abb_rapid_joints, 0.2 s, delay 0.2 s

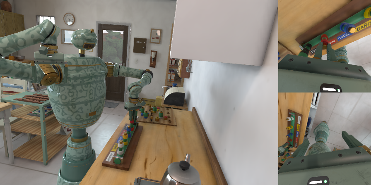R joints 149 75 -101 127 -116 154 -157, 252 -331 442, 0 0 -100, -50 -87 0, 110. L joints 89 41 -101 120 110 -96 90, 370 154 139, 0 0 -100, -32 -95 0, 15. Torso joints 445. Base. Camera 999 -735 619, -53 80 -26, 82 57 8
T_ROB_R: MoveAbsJ [149.5,75.4,-101.0,126.7,-115.7,154.2,-156.6], vmax, fine, tool0;
T_ROB_R: g_MoveTo 110.0;
T_ROB_L: MoveAbsJ [88.9,41.3,-100.6,119.9,109.8,-96.2,90.4], vmax, fine, tool0;
T_ROB_L: g_MoveTo 15.2;
Set_torso [444.7];
Set_base [0.0,0.0,0.0];

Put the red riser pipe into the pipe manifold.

T_ROB_L: MoveAbsJ [88.2,41.5,-100.5,119.7,109.0,-95.7,89.8], vmax, fine, tool0;
T_ROB_L: g_MoveTo 0.0;
Set_base [-0.1,0.1,0.0];
